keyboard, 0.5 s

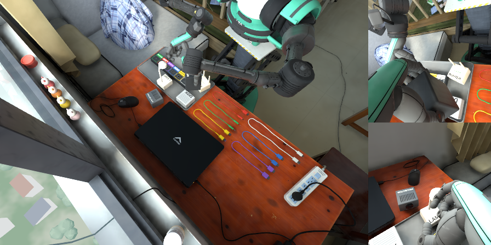R -52 689 626, -7 86 -51, -99 0 13, 16, tips 17 26 106, 17 69 108, 6 44 74, -10 40 66, -21 39 60. L 29 621 488, -1 100 0, -4 0 -100, 59, tips 16 -10 124, 22 -84 125, 4 -84 125, -12 -83 122, -27 -82 109. Base. Camera 878, -3 91 41, 100 3 0

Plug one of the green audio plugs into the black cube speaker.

L> x15 little 0 -1 0 B -38 118 4.1
